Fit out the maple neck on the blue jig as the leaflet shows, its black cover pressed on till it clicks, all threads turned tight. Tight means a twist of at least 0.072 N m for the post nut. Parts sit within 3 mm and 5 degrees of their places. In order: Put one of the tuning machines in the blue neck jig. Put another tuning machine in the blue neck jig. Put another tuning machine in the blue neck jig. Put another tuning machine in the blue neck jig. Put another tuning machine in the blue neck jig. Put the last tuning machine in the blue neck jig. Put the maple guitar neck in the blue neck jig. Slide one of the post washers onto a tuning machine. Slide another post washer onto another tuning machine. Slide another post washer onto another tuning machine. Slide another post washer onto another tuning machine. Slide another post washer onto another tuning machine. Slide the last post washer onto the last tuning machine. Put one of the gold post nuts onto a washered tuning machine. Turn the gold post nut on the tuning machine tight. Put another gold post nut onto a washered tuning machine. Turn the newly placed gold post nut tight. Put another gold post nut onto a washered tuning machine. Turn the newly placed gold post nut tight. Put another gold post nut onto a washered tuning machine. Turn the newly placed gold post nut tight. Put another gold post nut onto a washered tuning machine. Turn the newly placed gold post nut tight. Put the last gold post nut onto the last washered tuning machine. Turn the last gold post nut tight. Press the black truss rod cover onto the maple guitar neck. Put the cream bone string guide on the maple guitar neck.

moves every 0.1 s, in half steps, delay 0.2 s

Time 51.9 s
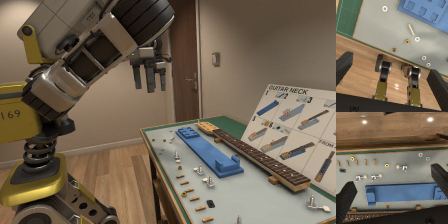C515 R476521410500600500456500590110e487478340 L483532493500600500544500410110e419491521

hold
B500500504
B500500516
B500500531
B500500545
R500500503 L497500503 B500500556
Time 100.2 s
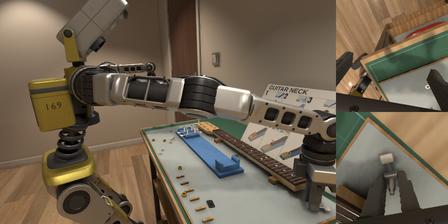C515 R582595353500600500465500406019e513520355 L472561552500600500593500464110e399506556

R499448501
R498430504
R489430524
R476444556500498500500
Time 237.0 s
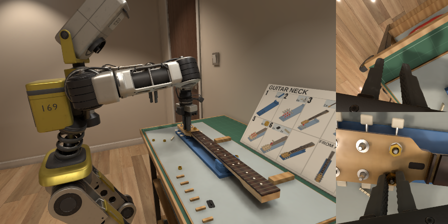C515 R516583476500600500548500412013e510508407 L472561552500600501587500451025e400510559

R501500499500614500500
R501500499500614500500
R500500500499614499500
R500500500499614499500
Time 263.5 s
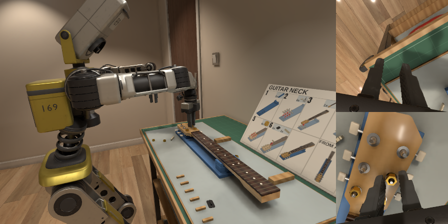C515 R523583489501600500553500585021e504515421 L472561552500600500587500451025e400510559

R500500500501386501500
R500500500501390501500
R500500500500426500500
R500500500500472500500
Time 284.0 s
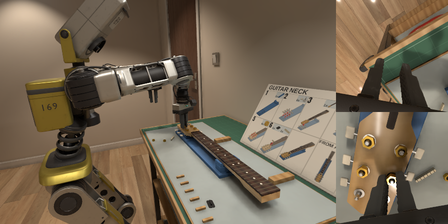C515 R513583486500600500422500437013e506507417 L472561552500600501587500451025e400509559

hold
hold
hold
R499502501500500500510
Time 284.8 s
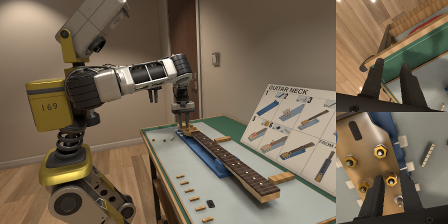C515 R513583486500600500402500482022e505506418 L472561552500600501587500451025e400509559

R500500500500428500500
R500500500501396501500
R501500499501388501500
R500500500500386500500
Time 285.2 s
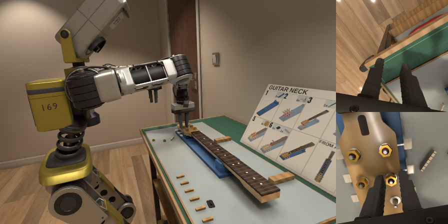C515 R513583486500600500410500457021e505506418 L472561552500600501587500451025e400509559

R500500500500386500500
R499500501500386500500
R501500501501386499500
R500500500503388500500
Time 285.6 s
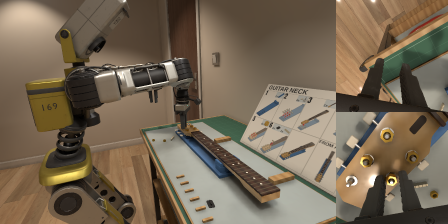C515 R513583486499600500475500403021e506509417 L472561552500600501587500451025e400509559

R500500500501388501500
R500500500500386500500
R500500500500386500500e500502500
R501500499500386500500
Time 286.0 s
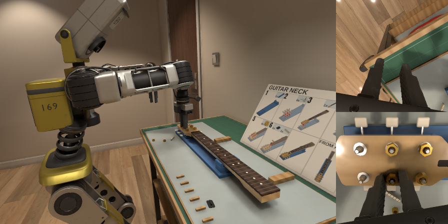C515 R513583486499600500558501418021e507511416 L472561552500600501587500451025e400509559

R500500500501386501500
R500500500501388501500
R500498500501388499500
R500500500501386499500
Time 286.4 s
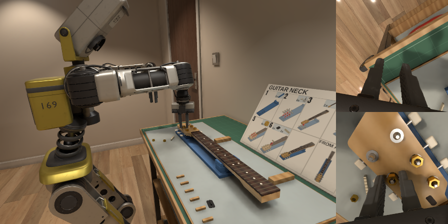C515 R513583486499600500600501492021e507512416 L472561552500600500587500451025e400508559

R500500500501386501500
R500500500501386501500
R500500500500386500500
R500500500500388500500
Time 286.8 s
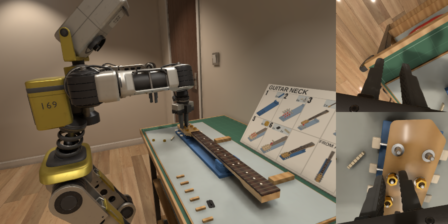C515 R513583486500600500570500571021e507513415 L472561552500600500587500451025e400508559

R500500500500388500500
R500500500500386500500
R500500500500386500500
R500500500500412500500
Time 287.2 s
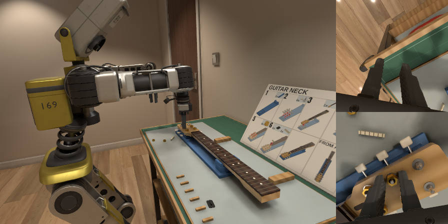C515 R513583486500600500491500600021e507514415 L472561552500600501587500451025e400508559

R500500500500458500500
hold
hold
R500500500500502500479
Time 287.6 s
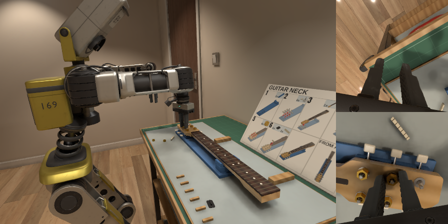C515 R513583486500600500435500576021e507515415 L472561552500600501587500451025e400508559

hold
hold
hold
R500500500500508500500
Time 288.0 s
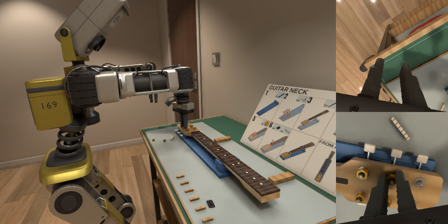C515 R513583486500600500435500576013e507515415 L472561552500600501587500451025e400508559

R500500500500548500500
R500500500500592500500
R500500500500610500500e500490503
R500500500500612500500
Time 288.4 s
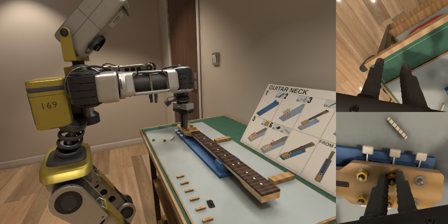C515 R513583486500600500448500585013e507515415 L472561552500600501587500451025e400508559

R500500500500612500500
R500500500500614500500
R500500500500614500500
R500500500499614499500
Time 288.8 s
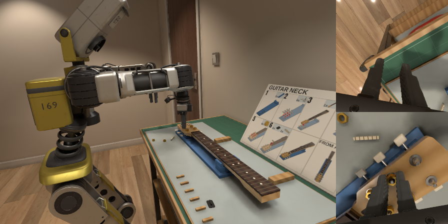C515 R513583486500600500530500595013e507513416 L472561552500600500587500451025e400508559

R500500500499614499500
R500500500500612500500
R500500500500612500500
R500500500499614501500
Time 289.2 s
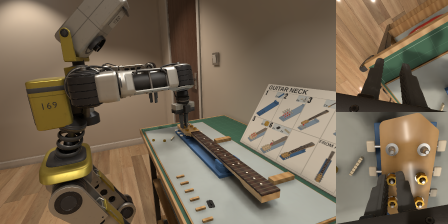C515 R513583486500600500593500538013e507513416 L472561552500600501587500451025e400508559

R500500500499614501500e497488506
R500500500499614499500
R499500499499614499500
R500500500500612500500
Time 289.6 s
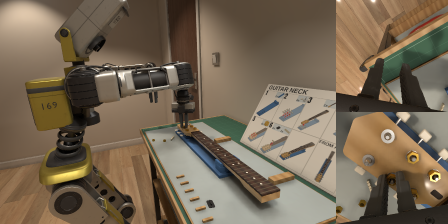C515 R513583486499600500589501454013e507511416 L472561552500600501587500451025e400509559

R500500500499612501500
R500500500499614501500
R500500500499614501500
R499500501500614500500
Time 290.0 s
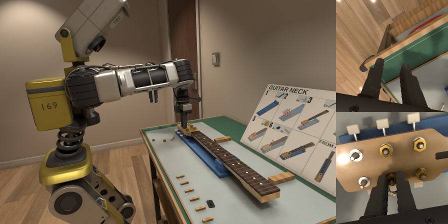C515 R513583486500600500522500402013e506510416 L472561552500600501587500451025e400509559

R499500501499614499500
R499500501499612501500
R499500501499612501500
R499500501500606500500
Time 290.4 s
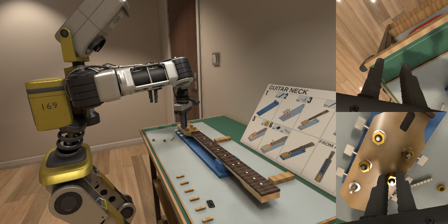C515 R513583486500600500439500421013e506508417 L472561552500600501587500451025e400509559

R499500501500566500500
hold
hold
R500500500501500501500
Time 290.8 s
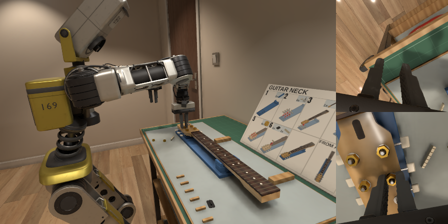C515 R513583486500600500402500480013e505506418 L472561552500600501587500451025e400509559

hold
R499500501500500500510
R499500501500500500508
hold
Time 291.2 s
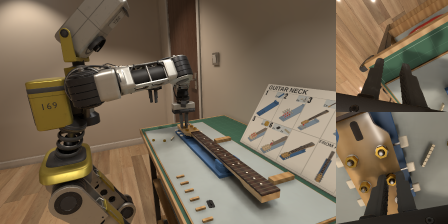C515 R513583486500600500402500481013e506506418 L472561552500600501587500451025e400509559

hold
R501502499500492500500
R501500499500452500500
R500500500500408500500
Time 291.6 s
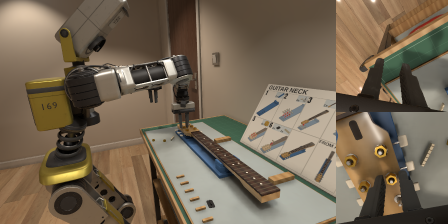C515 R513583486500600500402500481021e505506418 L472561552500600501587500451025e400509559

R500500500501390501500
R500500500501386501500
R500500500501386499500
R500500500501386499500e500498500
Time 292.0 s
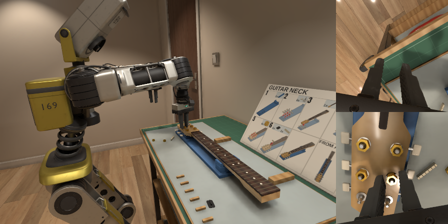C515 R513583486499600500428499430021e506508417 L472561552500600500587500451025e400509559

R500500500500386500500
R500500500500388500500
R500500500501388501500
R500500500501386501500
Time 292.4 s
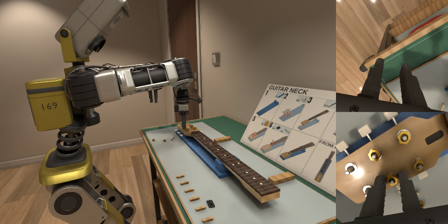C515 R513583486500600500508500400021e506509417 L472561552500600501587500451025e400509559

R500500500500386500500
R500500500500386500500
R500500500503386500500
R500500500503388500500
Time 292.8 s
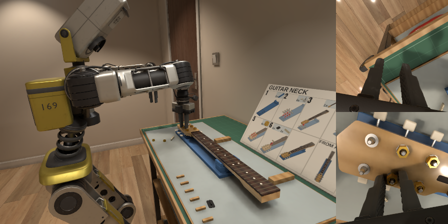C515 R513583486499600500581500441021e506511416 L472561552500600501587500451025e400509559

R500500500500388500500
R500500500500386500500
R500500500500386500500
R500500500500386500500
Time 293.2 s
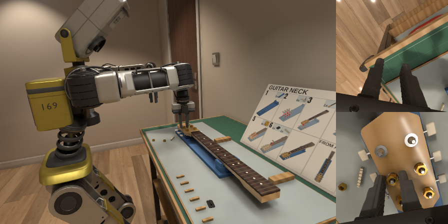C515 R513583486500600500597500524021e507513416 L472561552500600501587500451025e400509559

R500500500501386501500
R500500500501388501500
R500500500500388500500
R500500500500386500500
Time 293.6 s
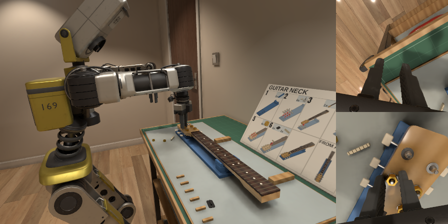C515 R513583486500600500543500590021e507514415 L472561552500600500587500451025e400509559

R500500500500386500500
R500500500501394501500
R500500500501436501500
R500500500500478500500
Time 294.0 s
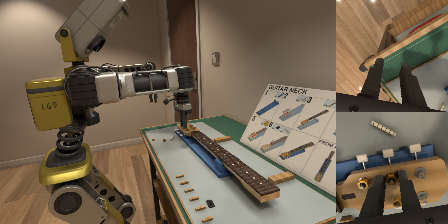C515 R513583486500600500459500591021e507515415 L472561552500600501587500451025e400509559

hold
hold
R500500500500502500479
hold
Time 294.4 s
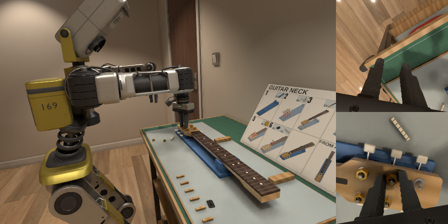C515 R513583486499600500434499575021e507515415 L472561552500600501587500451025e400509559

hold
hold
R500500500500508500500
R500500500500548500500
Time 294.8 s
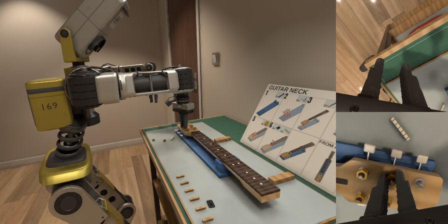C515 R513583486499600500435499576013e507515415 L472561552500600501587500451025e400509559

R500500500499592499500e498488504
R500500500499610499500
R500500500500612500500
R500500500500612500500
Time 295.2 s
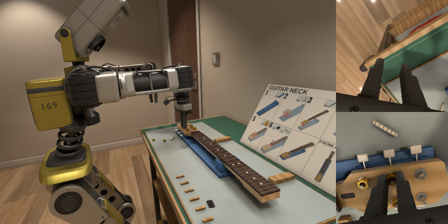C515 R513583486500600500477500597013e507514415 L472561552500600501587500451025e400508559

R500500500499614501500
R500500500497614500500
R500500500499614499500
R500500500500614500500
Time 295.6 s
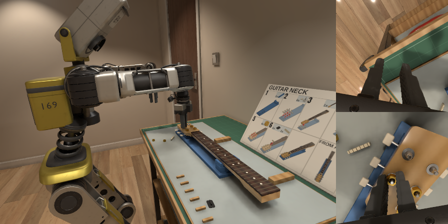C515 R513583486499600500559500581013e507513415 L472561552500600501587500451025e400508559

R499500499500614500500
R499500499499614501500
R499500499499612501500
R500500500499612501500e496486504
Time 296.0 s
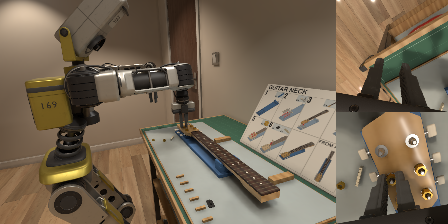C515 R513583486500600501600500506013e507513416 L472561552500600501587500451025e400508559

R500500500497614500500
R500500500499614499500
R499500499500614500500
R499500499500614500500
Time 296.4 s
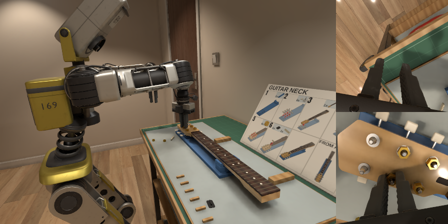C515 R513583486500600500569500428013e506511416 L472561552500600501587500451025e400508559

R499500501499614501500
R499500501499614501500
R499500501500614500500
R499500501500612500500
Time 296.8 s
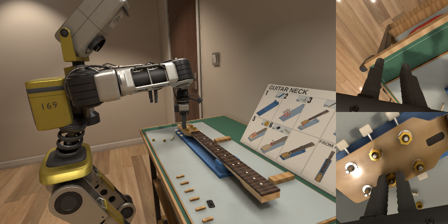C515 R513583486500600500489500401013e506509417 L472561552500600501587500451025e400508559

R499500501500612500500
R499500501500614500500
R499500501500606500500
R499500501500566500500
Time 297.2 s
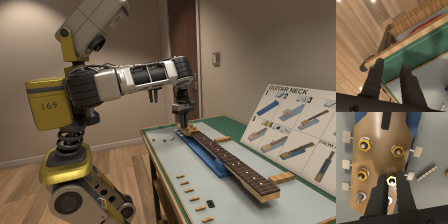C515 R513583486500600500417500445013e506507417 L472561552500600501587500451025e400508559

hold
hold
hold
R500500500501500501510
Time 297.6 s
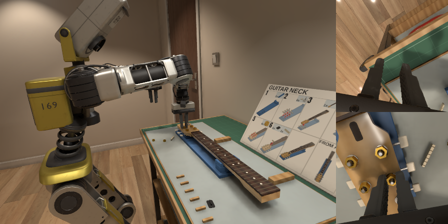C515 R513583486500600500402500482013e505506418 L472561552500600501587500451025e400508559

R500500500501500501508
hold
hold
R500500500500474500500
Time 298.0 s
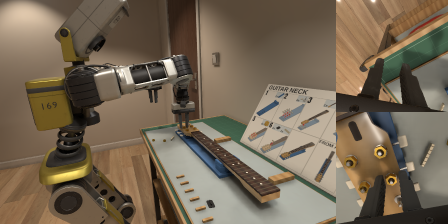C515 R513583486500600500402500482021e506506418 L472561552500600501587500451025e400508559

R500500500500430500500
R500500500500400500500
R500500500500392500500
R500500500500392500500
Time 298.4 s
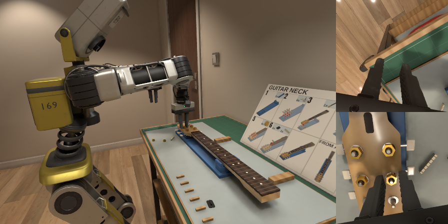C515 R513583486500600500414500449021e506507417 L472561552500600501587500451025e400508559

R501500501500392500500
R500500500501390501500
R500500500501390501500
R501500499501392499500
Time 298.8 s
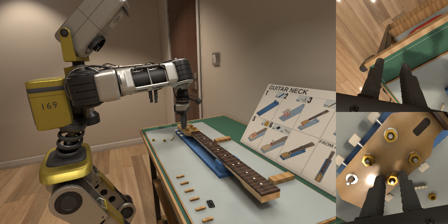C515 R513583486500600500480500402021e506509417 L472561552500600501587500451025e400508559

R500500500501392499500
R500500500500390500500
R500500500500392500500
R500500500501392501500
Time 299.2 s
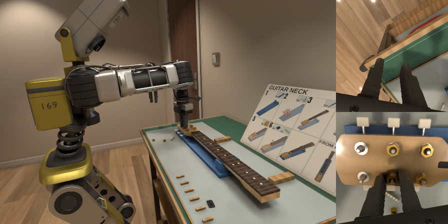C515 R513583486500600500560500420021e507511416 L472561552500600501587500451025e400508559

R500500500501390501500
R500500500500392500500
R500500500500392500500
R500498500501390501500
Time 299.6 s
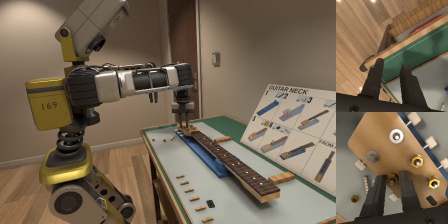C515 R513583486499600500600501491021e507513416 L472561552500600501587500451025e400508559

R500500500501390501500
R500500500500392500500
R500500500501392499500
R500500500501416501500
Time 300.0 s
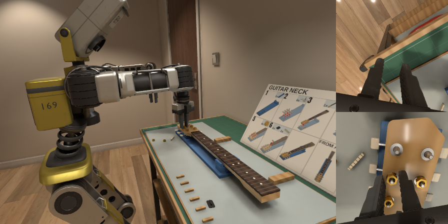C515 R513583486499600500573501568021e507514415 L472561552500600501587500451025e400508559

R500500500500460500500
hold
hold
hold
